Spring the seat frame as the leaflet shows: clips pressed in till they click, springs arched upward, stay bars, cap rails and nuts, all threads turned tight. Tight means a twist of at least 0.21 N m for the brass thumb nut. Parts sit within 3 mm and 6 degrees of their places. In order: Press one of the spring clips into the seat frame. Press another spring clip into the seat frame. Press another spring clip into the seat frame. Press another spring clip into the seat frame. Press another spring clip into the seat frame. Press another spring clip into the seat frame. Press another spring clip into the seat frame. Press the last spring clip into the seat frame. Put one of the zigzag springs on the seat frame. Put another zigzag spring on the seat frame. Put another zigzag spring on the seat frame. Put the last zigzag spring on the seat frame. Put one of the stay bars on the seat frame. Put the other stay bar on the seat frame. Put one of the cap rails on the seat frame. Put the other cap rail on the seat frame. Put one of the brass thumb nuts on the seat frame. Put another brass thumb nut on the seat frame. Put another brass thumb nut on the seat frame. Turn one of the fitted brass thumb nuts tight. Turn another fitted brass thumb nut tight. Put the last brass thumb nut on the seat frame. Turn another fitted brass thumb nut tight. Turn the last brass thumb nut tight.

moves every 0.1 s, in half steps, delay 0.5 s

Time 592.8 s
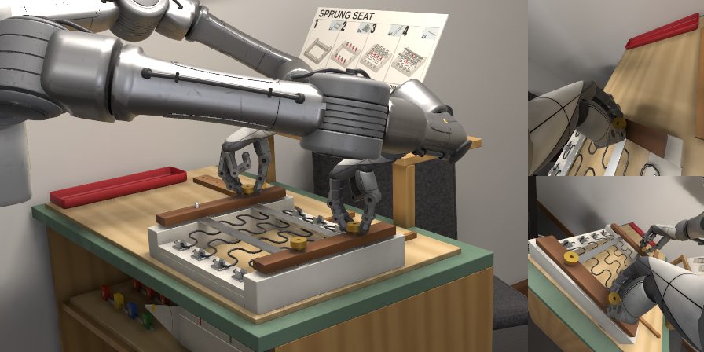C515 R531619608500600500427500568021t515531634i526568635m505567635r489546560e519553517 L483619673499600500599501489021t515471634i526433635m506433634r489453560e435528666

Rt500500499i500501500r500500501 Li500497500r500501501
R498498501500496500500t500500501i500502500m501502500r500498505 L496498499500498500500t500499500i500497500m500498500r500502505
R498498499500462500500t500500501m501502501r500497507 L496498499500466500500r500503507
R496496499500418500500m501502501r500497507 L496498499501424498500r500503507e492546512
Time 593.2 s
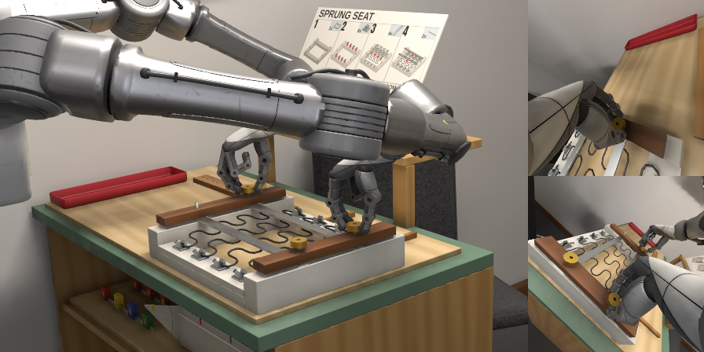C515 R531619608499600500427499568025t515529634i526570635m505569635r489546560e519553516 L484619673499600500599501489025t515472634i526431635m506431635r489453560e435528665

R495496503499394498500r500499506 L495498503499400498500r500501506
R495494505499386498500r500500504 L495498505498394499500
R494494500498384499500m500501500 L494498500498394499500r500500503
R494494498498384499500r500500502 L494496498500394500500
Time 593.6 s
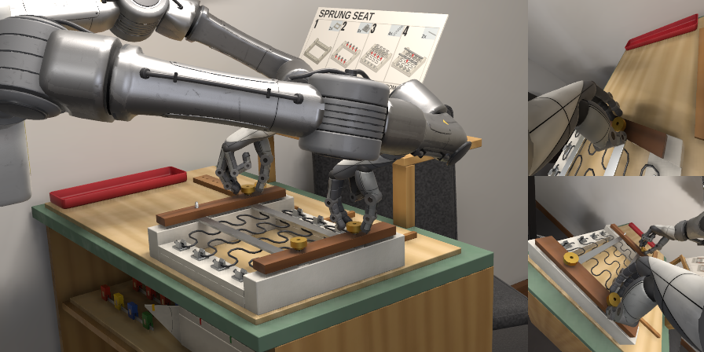C515 R531619607499600500424499565028t515528634i526572635m506572635r489545563e519554519 L484619673499600500600501492030t515474634i526427635m506427635r489455563e435529666

R495494496499384498500 L495496496501394498500e436494565
R497494497499386498500 L495496496499394498500
R497496497497386497500 L497496497499392498500
R499498498497384497500 L498498499499392498500e414476561
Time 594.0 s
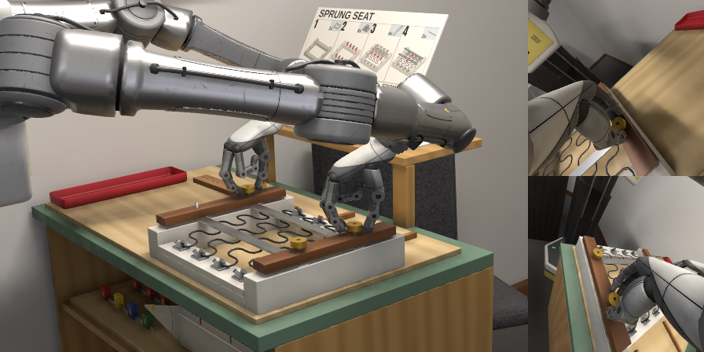C515 R531619608500600501400500495029t515528634i526573635m507573635r489543570e515551543 L484619673499600500581500559030t515473634i526426635m506427635r489456570e429536674

R499498498498384499500 L499496498499394498500
R499496496498384499500 L499496498499394498500
R499498496501384498500 L499496496499394498500
R501496496501386498500 L499496496501392498500
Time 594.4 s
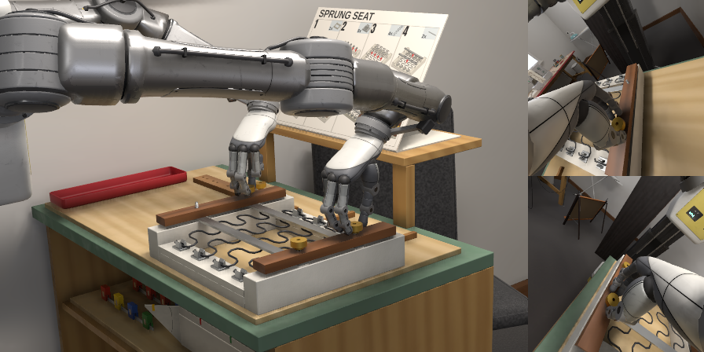C515 R530618607499600501436501423030t515528634i526573635m506574635r489543572e512544556 L483619673499600501517499598030t515473634i526426635m506427635r489457571e413532689

R501498496500386500500 L499496496501392498500
R501498496500386500500 L501496496501394498500
R501498498500388500500 L502496494501394498500
R501496498500388500500 L503494497502394499500e565430446
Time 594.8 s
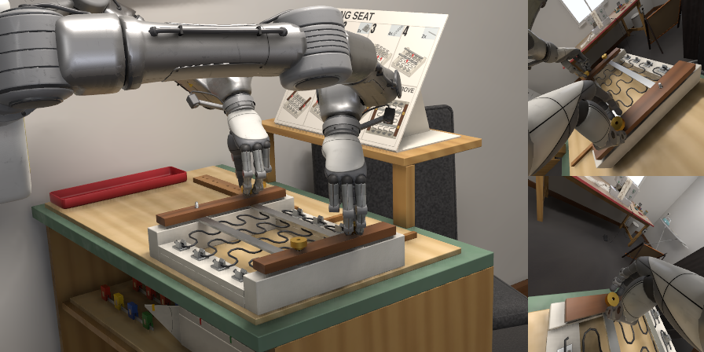C515 R530618607499600500515500401030t515528635i526573635m506574635r489543572e513533555 L483619673499600500444499583030t515473634i526426635m506427635r489457571e397524698

R499498498502388501500 L502494501502394499500e557460454
R499498498502388501500 L495500503504394501500e545498471
R498498499502388501500 L494500500504394501500e536536489
R498498499502388501500 L492502500503394503500m501499501e531568500
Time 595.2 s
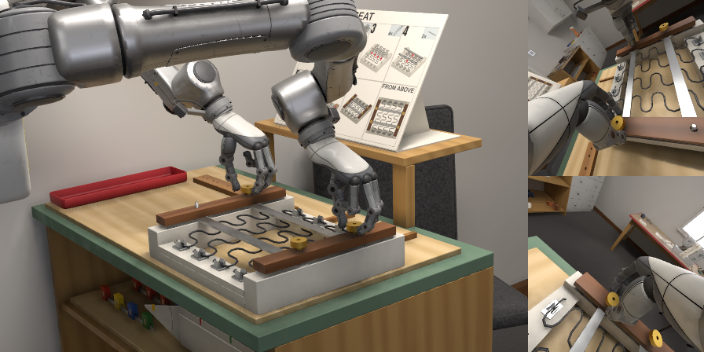C515 R531618607500600500584500445030t515528635i526573635m506574635r489543572e516522546 L484619673499600499402499520030t515473634i526426635m506427635r489457571e398508694

R501500498502398501500 L492502500503404503500e538564492
R501500498504414501500 L492502498503418503500
R498500499503424503500 L497500497503426503500
R502496501504450501500 L497500497503418503500e560518457
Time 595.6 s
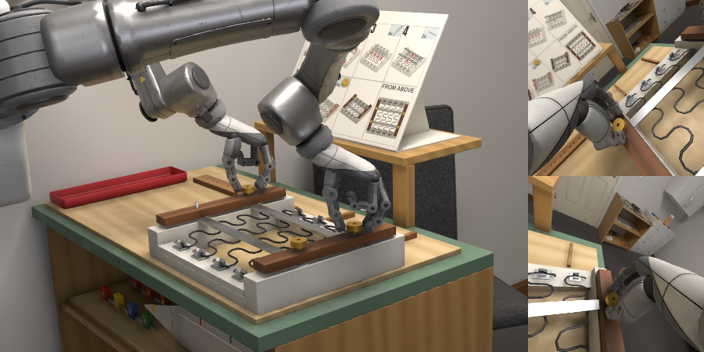C515 R531619607500600499597501525030t515528635i526573635m506574635r489543572e519516530 L485618673501600498416500446031t515473634i526426635m506427635r489457571e406506689

L496500499501408502500
L497498497502432501500
L497498497502470501500
hold
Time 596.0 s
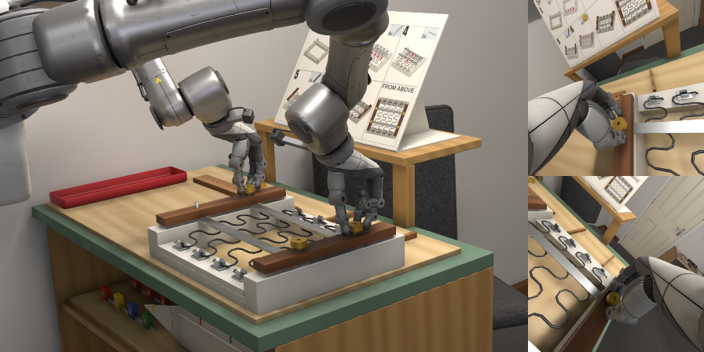C515 R530619607500600499557501582030t515528635i526573635m506574635r489543572e519511521 L484619674501600499466499406031t515473634i526426635m507426636r489457571e414515686

Rt500502500m500499500 Lm500502500
Rt501506500i500497501m500495500 Lt501496500i500504500m500505499
Lm500506499
Rt500503500i500496500m500495500 Lt501496500i500505500m500505500
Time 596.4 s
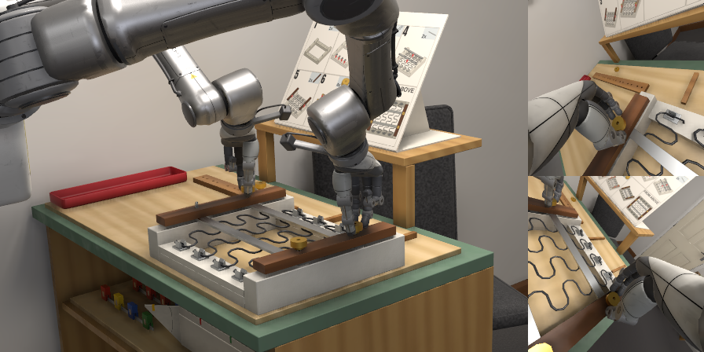C515 R531619607500600500544500590030t515528635i526573635m506574635r489543572e518510521 L484619673501600499518499402031t515473634i526426635m507426636r489457571e422518680

Rt500500499i500494500m500495500 Lt500501500i500505500m500504500
Ri500493500m500495500 Li500505500m500504500
Rt501505499i499499499m500499499 Lt500498500i499501500m500501500
Rt502514497i499497498m500497498r500501498 Lt501489498i499503499m499504499r500500498
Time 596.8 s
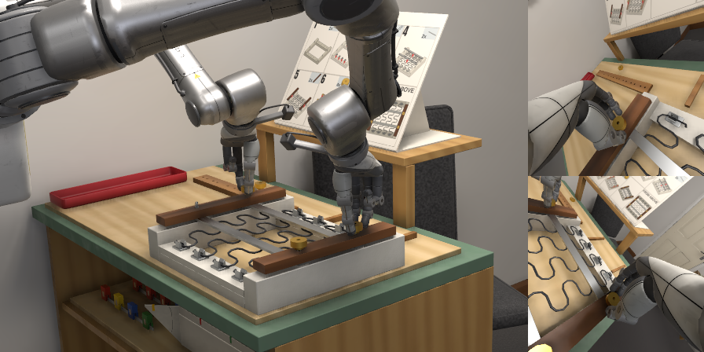C515 R531619607500600500544500590025t515530635i526572636m506571636r489543572e518510520 L484619673500600500518500402026t515471634i526428635m507429635r489457571e422518680

Rt502522494i498494497m500494496r500500497 Lt502482495i498506497m499506497r500500497
Rt502523493i499491497m500492496r500500497 Lt502480494i499509497m499508496r500500497
Rt502521493m500491496r500500497 L498498501500498500500t501481495i498511497m500510496r500500497
Rt502520494r500500497 Lt501482495r500500497
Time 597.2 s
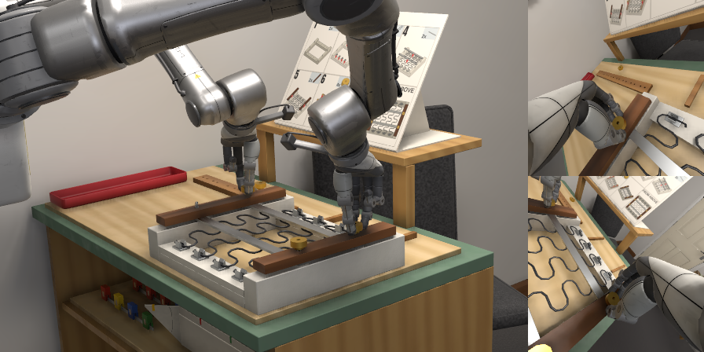C515 R531619608500600500544500590022t515529634i526567636m506567636r489543572e518510521 L484619673500600500518500402022t515471634i526433636m507433635r489457571e422518680

Rt502520494r500500497 L498498501500500500500t501481495r500500497
Rt502520494r500501497 Lt501481494r500500497
Rt502521494r500501497 Lt501481494r500499497
R496498501500502500500t502521494r500501497 L498498499500502500500t501481494r500499497
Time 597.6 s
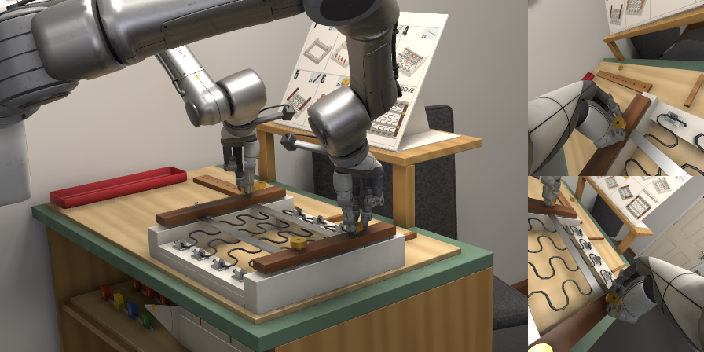C515 R531619607500600500544500590019t516533634i526568635m507567635r489543569e518510520 L484619673500600500518500402019t516468634i526432635m506434635r489457568e422518680

R492500500498526501500t502521493r500501497e505524497 L498498499500526500500t501481494r500499497
R494500500498558501500t502521493m499492497e507540496 L498498501500558500500t501481494m500508496r500499498e476486520
R496498501500580500500t502520493i498490497r500501498 L498498501500580500500t500481494
R496498501501596498500t502520494r500501499 L498498501498594499500t500481494r500498499e442486544
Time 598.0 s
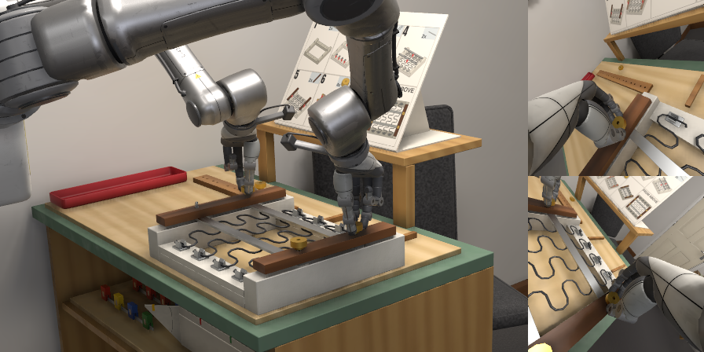C515 R531619607500600500544500590019t516533634i526568635m507567635r489544565e518510520 L484619673500600500519500402019t515468634i525433635m507435635r489457565e422518680

R498498501499608498500t502520494r500501499 L498498499499606498500t500481494e433490548
R498498501499614498500t502520494 L498498499499612498500t500481494
R498498501499616498500t502521493 L499498498498616499500t500481494e420498548
R498498499498616499500t502521493 L497498497498616499500t500481494
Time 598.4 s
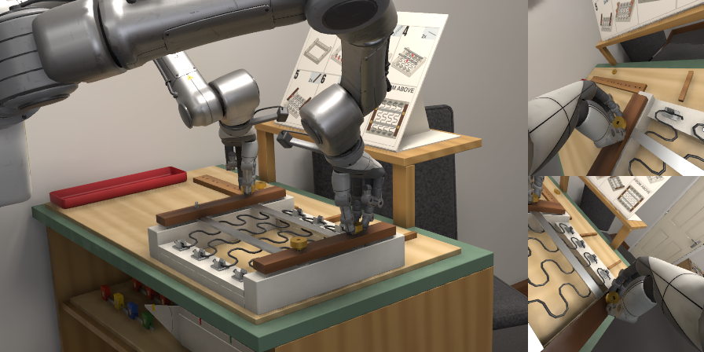C515 R531619607498600500566501575019t516533634i526569635m507567635r489545561e520515520 L484619673499600500491500400019t515468634i525433636m507435635r489455561e417515684

R498498499496616499500t502521493e480538592 L497498497496614499500t500481494e447502527
R499498498496616499500t502521493 L497498495496614499500t499481494i499511496
R499498498498616499500t502521493e478546573 L497498495496614499500t499482494
R499498496498616499500t501521493 L497498495498614499500t499482494
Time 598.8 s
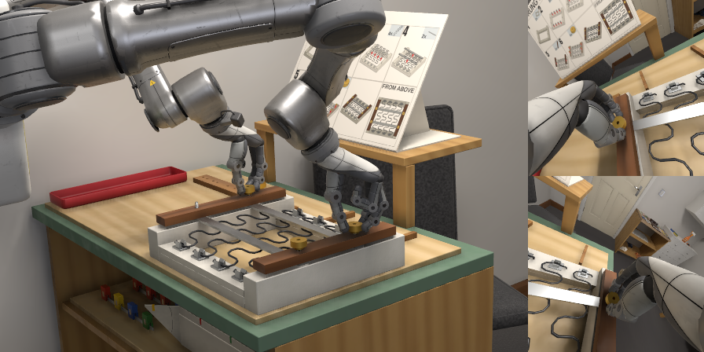C515 R531619607499600501600501507019t516532634i526568635m506567635r489546560e519521535 L484619673499600501424500435019t516468634i525432636m507434635r489453560e402513693

R499498496498616499500t501521493 L495498495498614499500t499482494e547516480
R499500496498616499500t501521493e480554540 L498496493498614499500t499482494e553542482
R499498496500616500500t501521493 L495498495498614501500t499482494e557576483
R497498495500616500500t501521493 L493498496499614504500t499482494i499510497e568582471
